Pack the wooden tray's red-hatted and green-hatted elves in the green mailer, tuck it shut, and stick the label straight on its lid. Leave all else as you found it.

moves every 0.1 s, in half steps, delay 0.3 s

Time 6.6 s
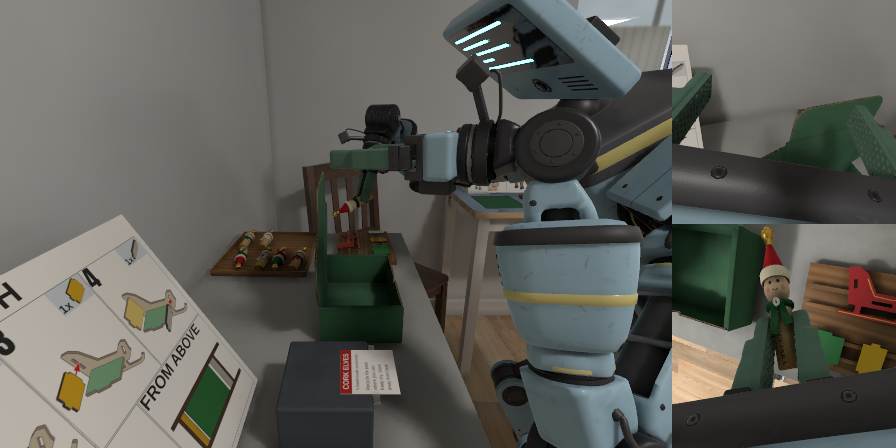C520 R514560454474588461466529589017e568557523 L504519362413507549550506587110e559586306

R506518407513522513500e456466428
R501522413514522519500e460458424
R498522422516522520500e466452425
R497522434516520522500e472450427
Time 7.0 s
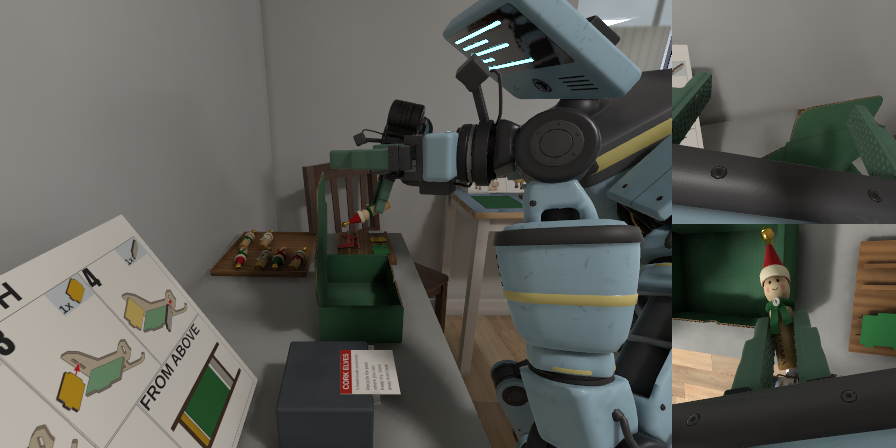C520 R519561433467590473480521596017e558550511 L504519362413507549550506587110e559586306

R496518444515518525500e479454432
R498514460512514519500e486464445
R499508476507510513500e493470458
R499504490505506506500
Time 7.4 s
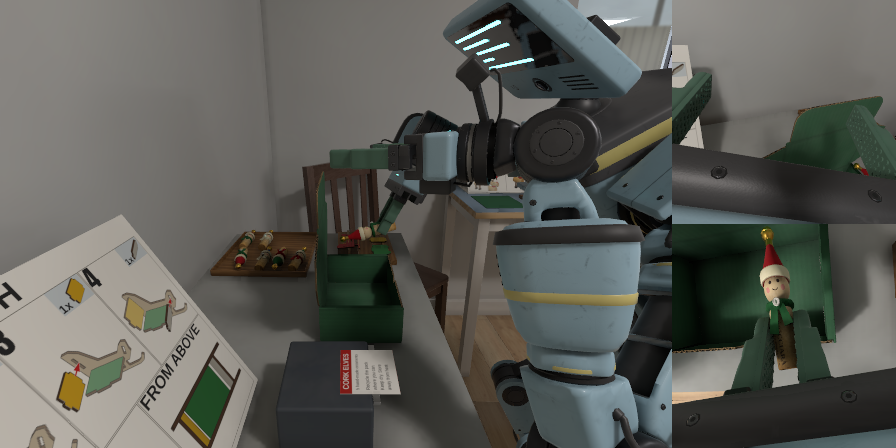C520 R518566415450586491494507600017e550540494 L504519362413507549550506587110e559586306

R500502496
hold
hold
R493518511499500492500
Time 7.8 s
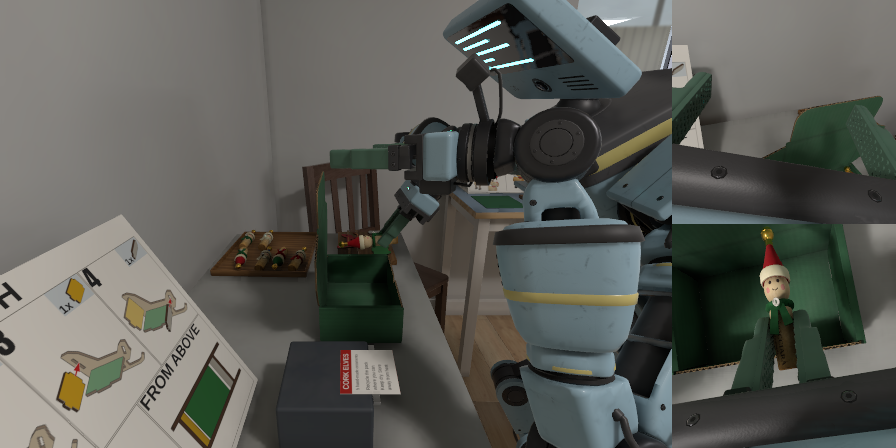C520 R518568409441581502502500600017e548533485 L504518362413507549550506587110e559586306

R486542524498500484500
R480562534497500476500
R478574539499500474500
R479574528500500482500
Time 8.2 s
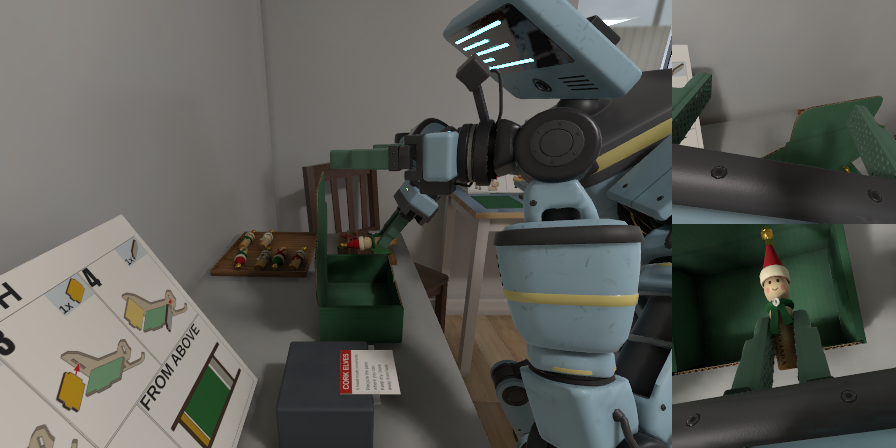C520 R518570410443582502502500600017e548534486 L504519362413507549550506587110e559586306

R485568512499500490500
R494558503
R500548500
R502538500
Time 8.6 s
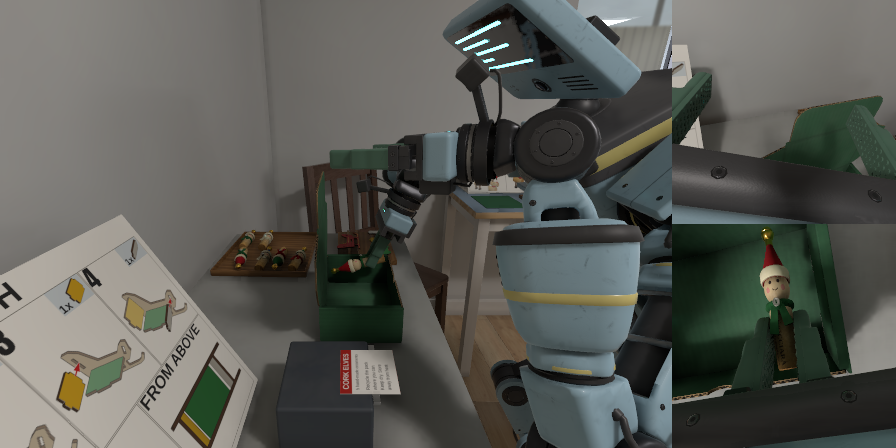C520 R513585417458591501502500600017e550544492 L504519362413507549550506586110e559586306

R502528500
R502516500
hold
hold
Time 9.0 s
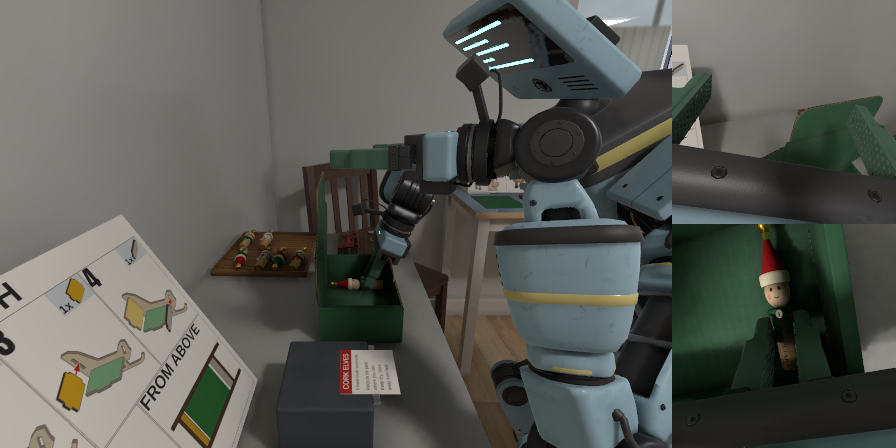C520 R512596417459591501502500600017e550550493 L504519362413507549550506587110e559586306

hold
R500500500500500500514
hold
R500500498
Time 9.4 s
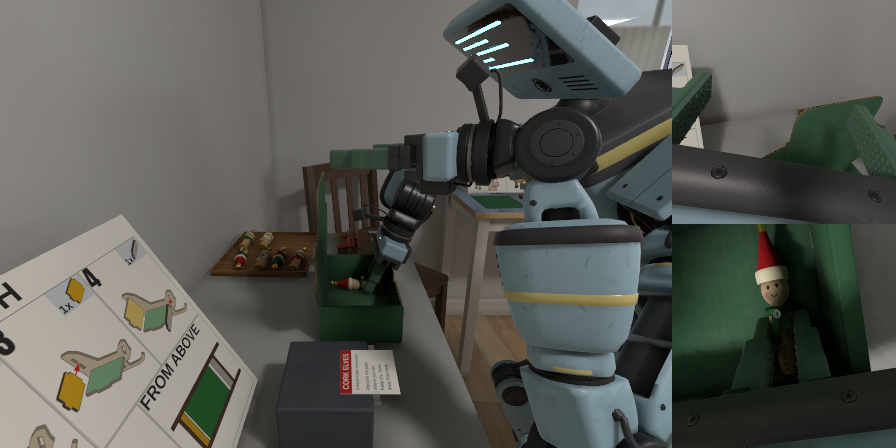C520 R512598417459591501502500600017e551551493 L504519362413507549550506587110e559586306

hold
R502486500
R504464500
R506440501500498500500e497464506
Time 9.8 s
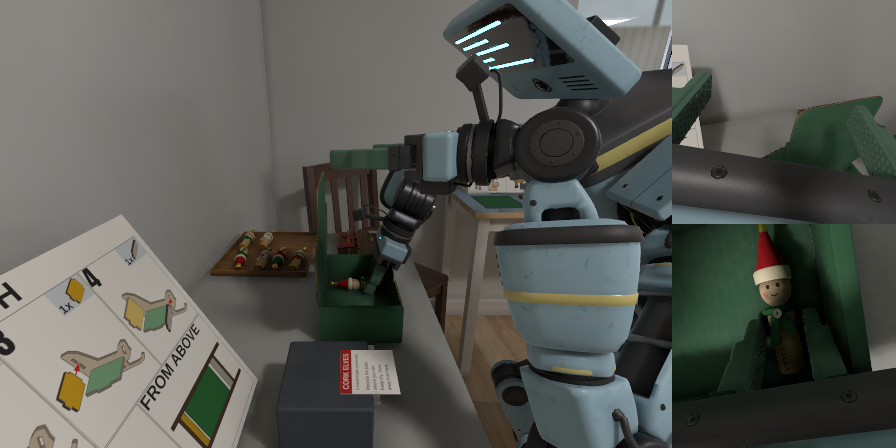C520 R512598417459591501502500600031e551551492 L504519362413507549550506587110e559586306

R510422501498492498500e497452510
R506424503494484499500
R499446508490476499500
R490464515486470500500
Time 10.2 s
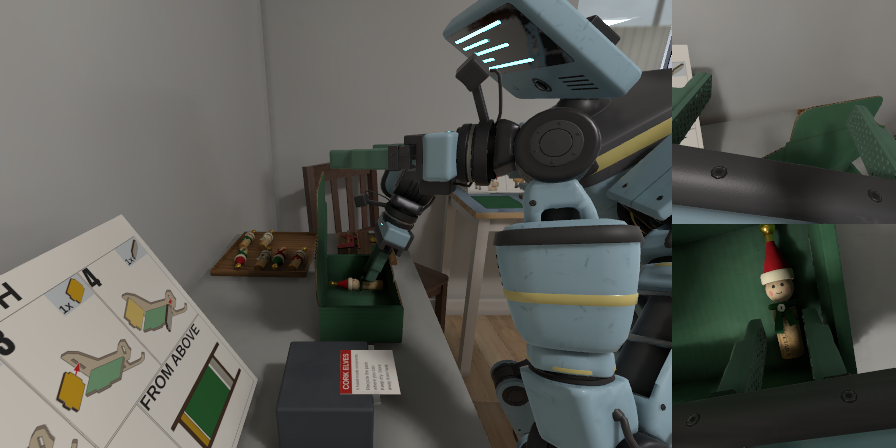C520 R514588417459591500501501600031e550547493 L504519362413507549550506587110e559586306

R483474526486468500500
R480478534488466499500
R476480539488466501500
R470482543488466503500
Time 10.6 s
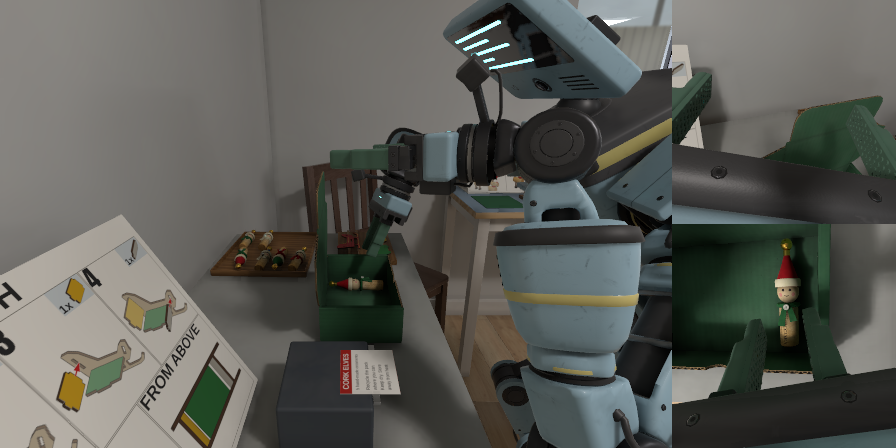C520 R513577420461591484482509598031e552542500 L504519362413507549550506586110e559586306

R469484546490466505500
R467486548492466505500
R465488548493466507500
R465492548493466507500
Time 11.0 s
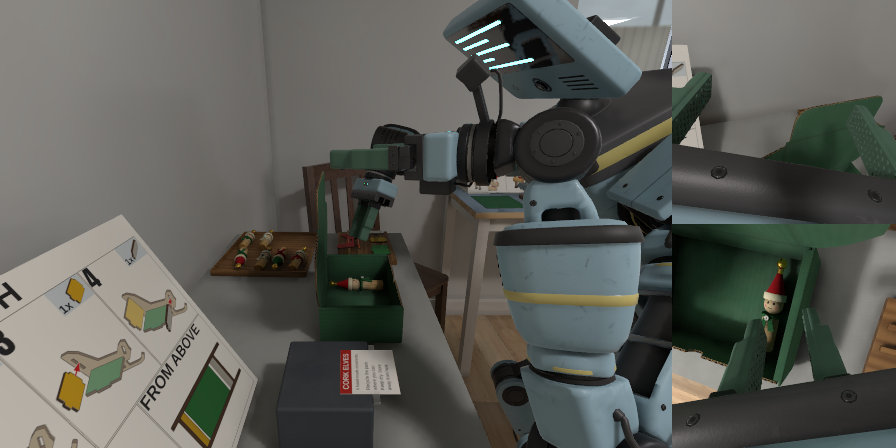C520 R507573429466588467457517589031e558543513 L504519362413507549550506586110e559586306

R463494548493466509500
R461494548493468511500
R459498547493468511500
R457502545493466513500
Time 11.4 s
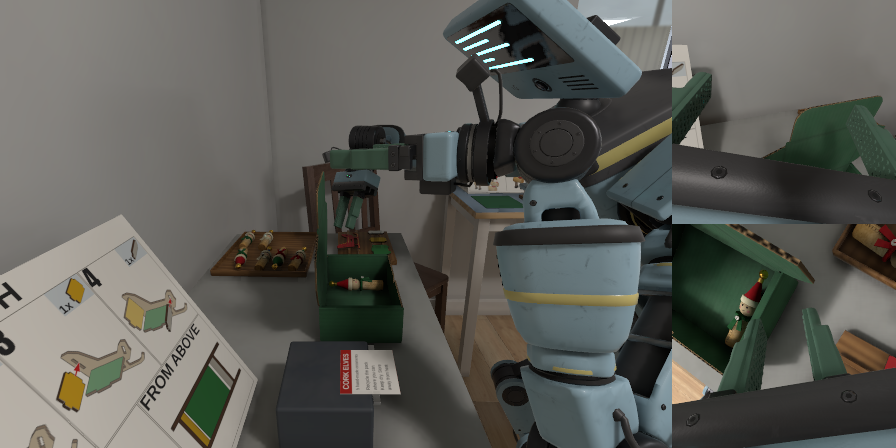C520 R499570440472584454434519573031e563546520 L504519362413507549550506587110e559586306

R454502543494468515500
R450506544494468515500
R448508542496468515500
R446512540496470517500
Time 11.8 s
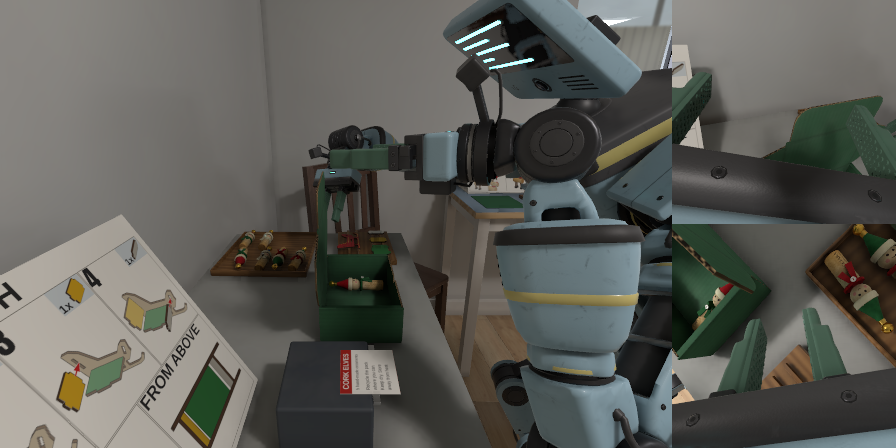C520 R490570450478579443417515553031e564548522 L504519362413507549550506587110e559586306

R448514538494470517500
R457516533494474515500
R468512524495482513500
R481508514497488508500
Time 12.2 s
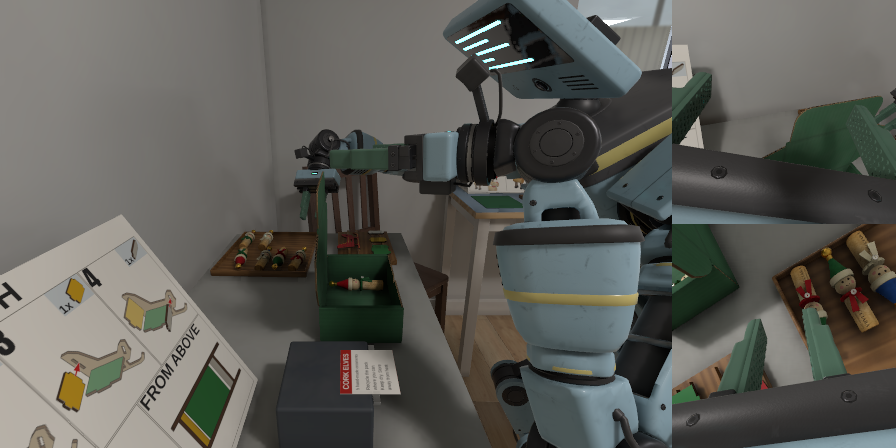C520 R479572460484574435405507531031e561549516 L504519362413507549550506587110e559586306

R490502505
R498500502502500502500
R500500500
hold
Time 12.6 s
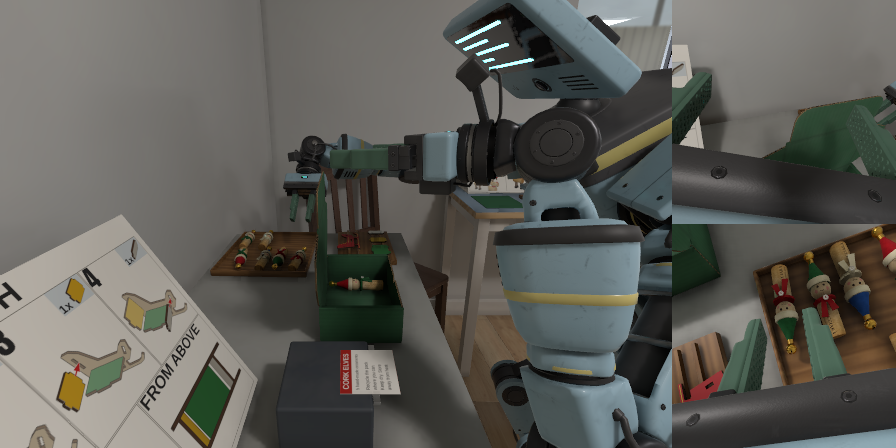C520 R473574464488570430402501518031e556548508 L504519362413507549550506587110e559586306

R499510490
R497528474
R497548454500502500500
R495562436
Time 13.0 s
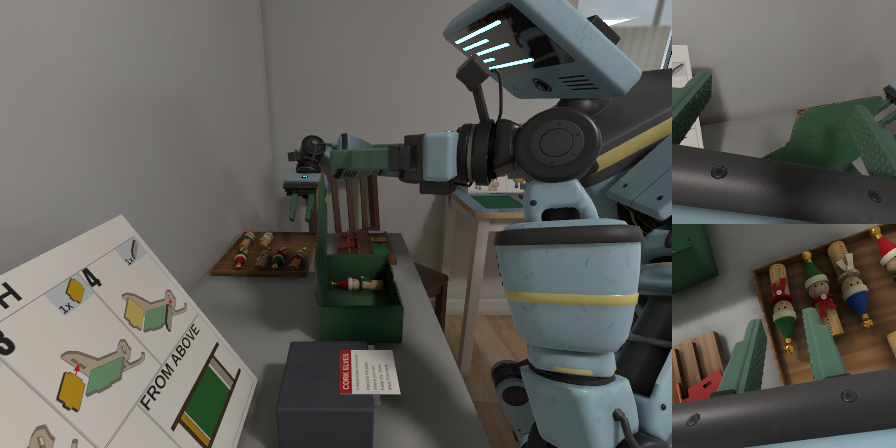C520 R473574464487571431402500519031e556547508 L504519362413507549550506587110e559586306

R495568434
R494562440
R495552454498502502500
R495544470
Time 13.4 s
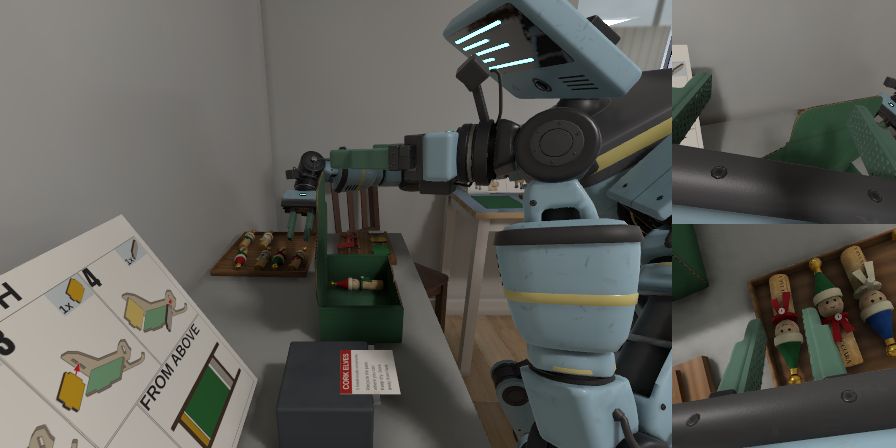C520 R472586453487571431402500519031e555553505 L504519362413507549550506587110e559586306

R496530484
R499514494
R500502498
hold
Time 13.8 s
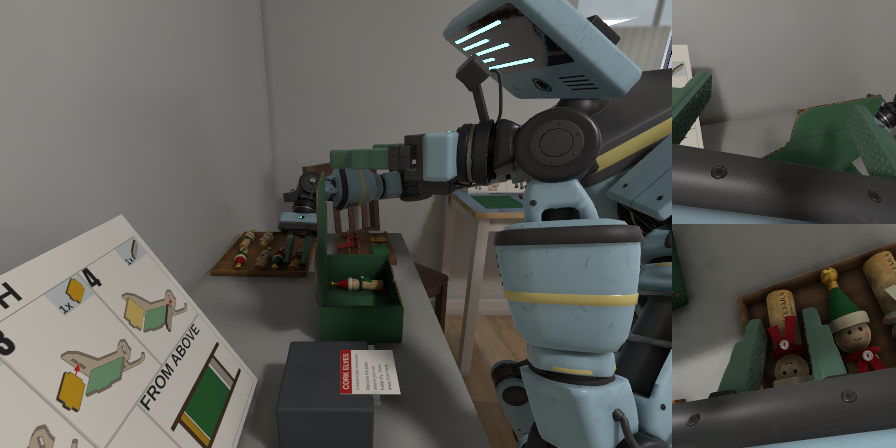C520 R471597444486570430402500520031e554559498 L504519362413507549550506587110e559586306

hold
R500502500502500500485
hold
R500502500500500500500
hold
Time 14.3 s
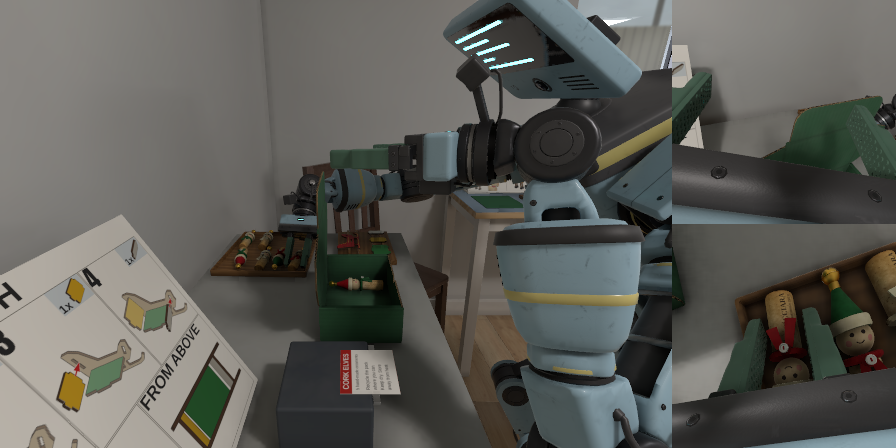C520 R470597443485570431402500520031e554559497 L504519362413507549550506587110e559586306

R498488502
R501464506
R503444510502506498500
R509442513508516495496
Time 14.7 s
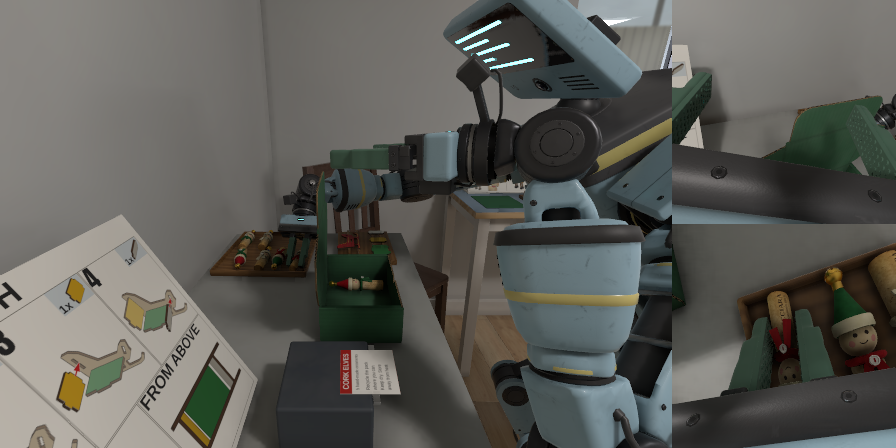C520 R471597443485571431402500520020e554559497 L504519362413507549550506587110e559586306

R520450516512524495500
R532464517511530493500
R544476517509532493500
R552480516509534493500
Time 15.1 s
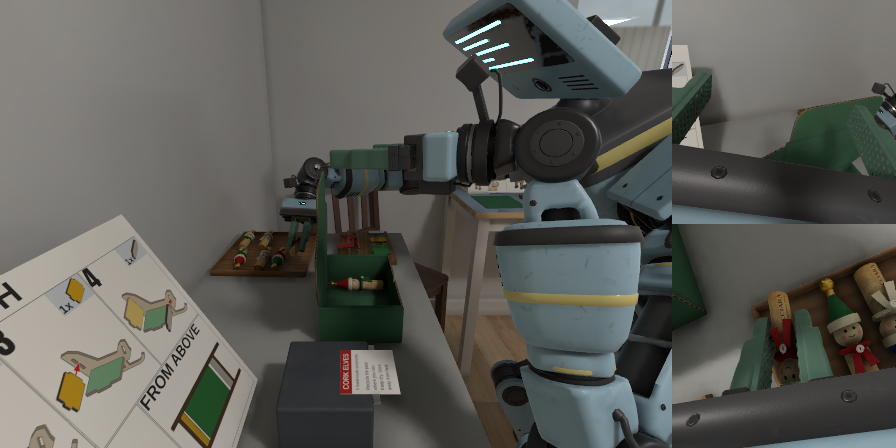C520 R472586446481574435404501529018e555555503 L504519362413507549550506586110e559586306

R558482514509534493500
R561482507509534493500
R561484502509534493500
R556484494508534495500
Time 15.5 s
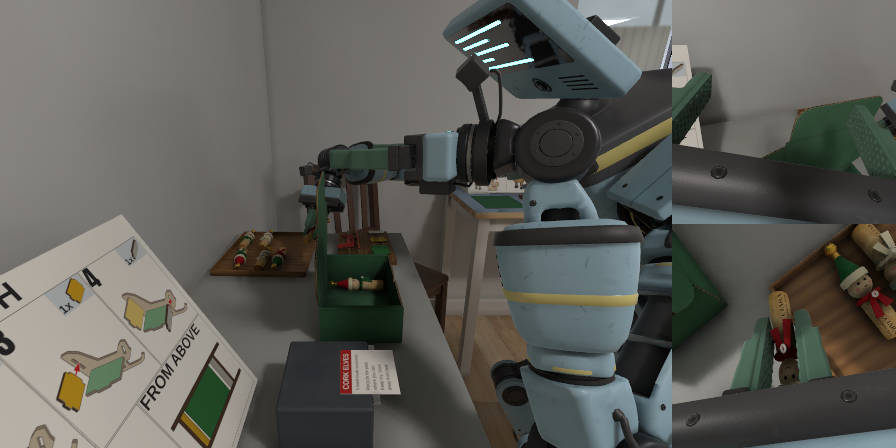C520 R482580449470580448415502552018e562553517 L504519362413507549550506586110e559586306

R552484482506536497500
R549484471506536497500
R544484459504536498500e480480478
R541484447502536498500e470478465
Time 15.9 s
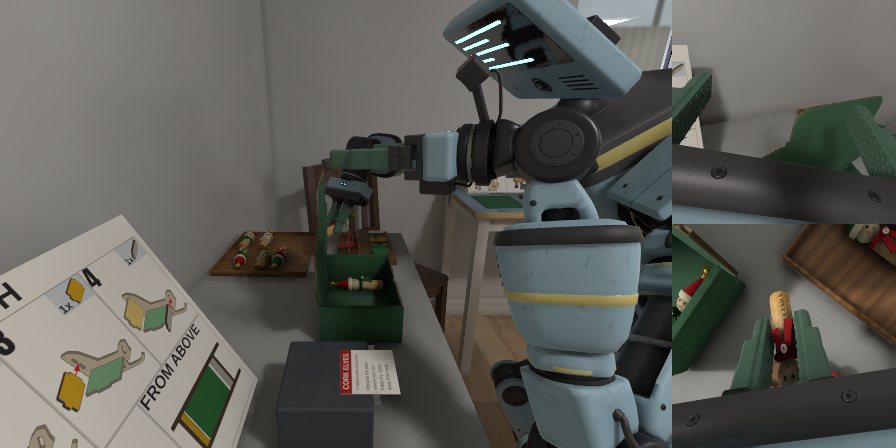C520 R495577449460584462431500573018e567549525 L504519362413507549550506586110e559586306

R536486438502536500500
R532486426502538502500
R531486418500538502500
R529486410498536504500
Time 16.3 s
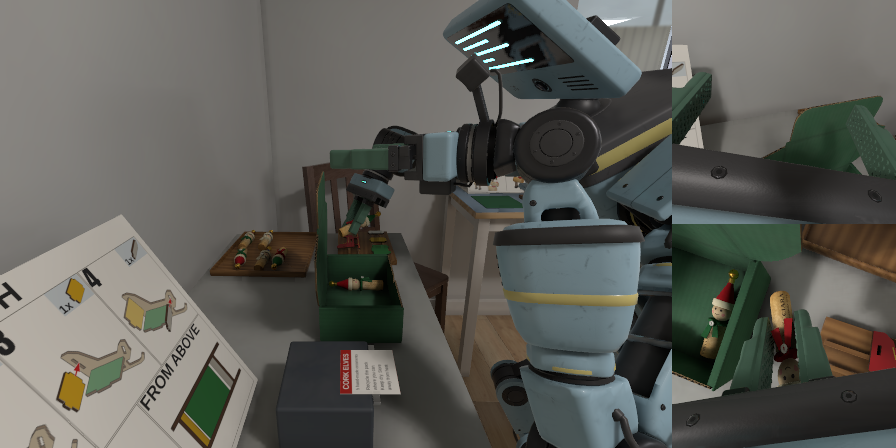C520 R504573439453585476454499589018e563545521 L504519362413507549550506587110e559586306

R528486408499536506500
R526486409499536506500
R524486421497530506500e477472402
R518490442496522504500e489464431
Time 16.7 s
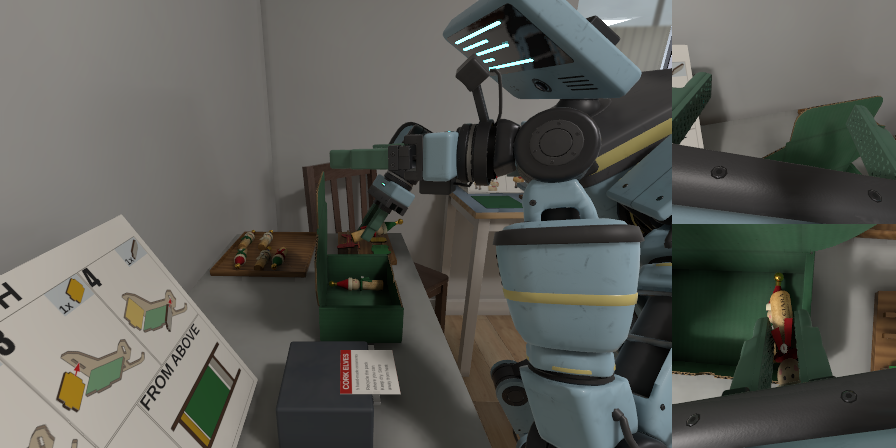C520 R511570420446583491481498598018e553542503 L504519362413507549550506587110e559586306

R510494467496514502500e495468458
R504498485
R502500498
R500500500500500500500
